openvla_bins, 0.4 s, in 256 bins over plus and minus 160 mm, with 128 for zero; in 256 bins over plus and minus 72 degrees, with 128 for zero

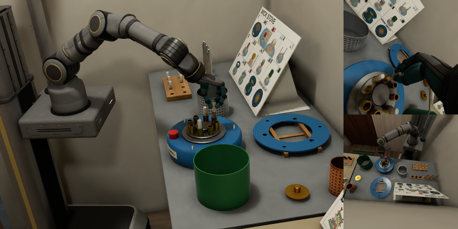R 126 -31 1310, 10 88 46, 97 -19 15, 4, tips 12 30 104, 20 46 105, 5 47 105. Base. Camera 734, -10 -88 -46

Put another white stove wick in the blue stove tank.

128 130 129 128 128 128 0 128 128 128 128 128 128 128 128 128 128 128 128
